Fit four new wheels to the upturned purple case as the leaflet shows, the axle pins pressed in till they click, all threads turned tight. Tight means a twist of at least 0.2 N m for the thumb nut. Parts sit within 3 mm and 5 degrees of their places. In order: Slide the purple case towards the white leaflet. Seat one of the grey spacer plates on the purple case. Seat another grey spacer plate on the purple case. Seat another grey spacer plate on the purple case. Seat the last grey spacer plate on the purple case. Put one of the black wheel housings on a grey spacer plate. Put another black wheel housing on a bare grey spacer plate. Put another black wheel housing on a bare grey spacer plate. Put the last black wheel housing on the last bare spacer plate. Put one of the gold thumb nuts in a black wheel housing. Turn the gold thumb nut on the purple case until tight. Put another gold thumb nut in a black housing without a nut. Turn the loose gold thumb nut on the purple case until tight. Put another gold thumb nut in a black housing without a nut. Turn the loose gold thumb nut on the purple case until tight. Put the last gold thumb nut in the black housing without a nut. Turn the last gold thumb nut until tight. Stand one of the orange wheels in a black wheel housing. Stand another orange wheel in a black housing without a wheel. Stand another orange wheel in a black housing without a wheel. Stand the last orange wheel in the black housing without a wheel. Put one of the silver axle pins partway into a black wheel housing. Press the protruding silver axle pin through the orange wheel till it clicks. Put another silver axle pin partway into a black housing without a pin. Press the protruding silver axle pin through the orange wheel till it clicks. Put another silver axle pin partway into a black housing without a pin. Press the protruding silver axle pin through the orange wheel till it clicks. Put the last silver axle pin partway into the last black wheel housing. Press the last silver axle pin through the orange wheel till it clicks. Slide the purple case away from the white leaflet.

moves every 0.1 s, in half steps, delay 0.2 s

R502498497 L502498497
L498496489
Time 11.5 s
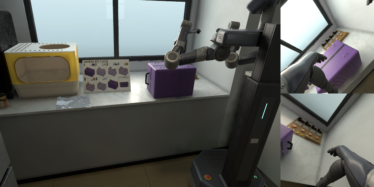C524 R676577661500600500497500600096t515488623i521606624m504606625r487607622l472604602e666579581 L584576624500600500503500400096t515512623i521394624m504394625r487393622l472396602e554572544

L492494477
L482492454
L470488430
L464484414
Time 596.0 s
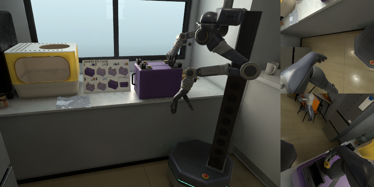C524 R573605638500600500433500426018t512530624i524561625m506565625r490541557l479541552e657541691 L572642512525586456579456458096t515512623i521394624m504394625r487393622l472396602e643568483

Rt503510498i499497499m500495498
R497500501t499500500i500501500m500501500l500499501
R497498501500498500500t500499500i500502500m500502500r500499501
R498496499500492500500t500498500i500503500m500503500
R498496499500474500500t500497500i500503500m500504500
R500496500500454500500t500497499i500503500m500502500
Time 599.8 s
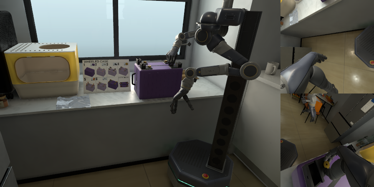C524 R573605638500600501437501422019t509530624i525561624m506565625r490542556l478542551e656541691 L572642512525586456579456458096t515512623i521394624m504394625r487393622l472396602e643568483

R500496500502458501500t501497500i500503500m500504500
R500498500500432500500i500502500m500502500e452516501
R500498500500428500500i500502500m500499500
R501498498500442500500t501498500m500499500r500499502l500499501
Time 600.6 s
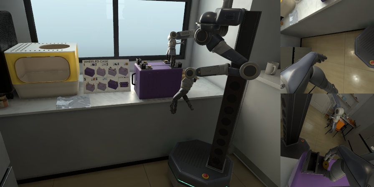C524 R572605639499600500492500400028t511524624i525567625m507568625r490540559l478541554e642545691 L572642512525586456579456458096t515512623i521394624m504394625r487393622l472396602e643568483

Rt502501501m500499501r500500505l501499505
Rt502504500i500497500m500496500
R501500498500502500500t501506500i500495500m500495500e503494502
R503502499t501506500i500495500m500494500
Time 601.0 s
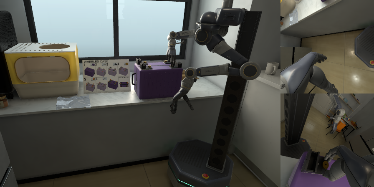C524 R572605639499600500492500400027t514526625i524568625m507567626r490540565l479539559e642545691 L572642512525586455579456458096t515512623i521394624m504394625r487393622l472396602e643568483

R503502499500504500500t500499500i500496500m499500500
R503504499500508500500t501509498i499496499m500495498r500500499
R503504499500512500500t503523492i498491497m499489495r500500497l500500498
R503502499500522500500t504535485i498485494m499484492
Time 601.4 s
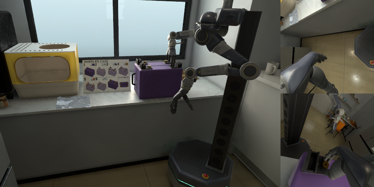C524 R572605639500600500489500401023t515527625i524564626m506565626r490540566l479539559e643545691 L572642512525586456579456458096t515512623i521394624m504394625r487393622l472396602e643568483

R501502498500534500500t504535485i498485494m499483492r500500497l501500497
R501502498500540500500i498484494m500482492r500500497e534490502
R502500497502544501500t506534485r500500497l501501497
R501500498502546501500t507533486r500500497
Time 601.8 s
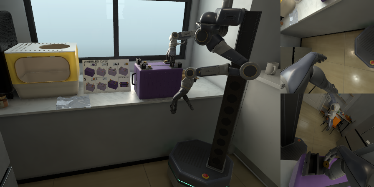C524 R572605639500600500470500405018t513531624i524562625m505564624r490540562l479539557e649544691 L572642512525586455579456458096t515512623i521394624m504394625r487393622l472396602e643568483

R501500498500544500500t509531487i497487496m499483493r500500497l500500498
R500500500500536500500t511529489i497490497m498485494l500500498
R500500500500528500500t513526490i497492497m498486494r500501498l500500498e516486501
R500500500500518500500t514523492i498494498m498487495l500501498
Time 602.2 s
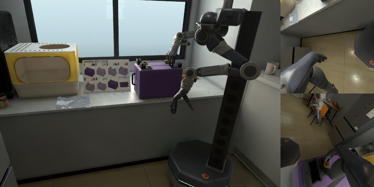C524 R573605638500600501441500419017t508531623i524560624m507565625r491540559l479540554e656542691 L572642512525586456579456458096t515512623i521394624m504394625r487393622l472396602e643568483

Rt515520494i498495498m499489496r499501499
R497500501t516519494m500487495r499501499l500501499
Ri498495498l500501499
Rt514519494r500501499
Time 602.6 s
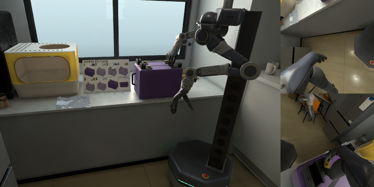C524 R573605638500600500433500425018t509531623i524561625m506565626r490541557l479540552e657541691 L572642512525586456579456458096t515512623i521394624m504394625r487393622l472396602e643568483

Rt508512497i499496499m499492497
Rt501502500i500499500m499499500r500500501
Rt499499500i500501500m499501500r500499501l500499501
Rt500498500i500502500m500503500
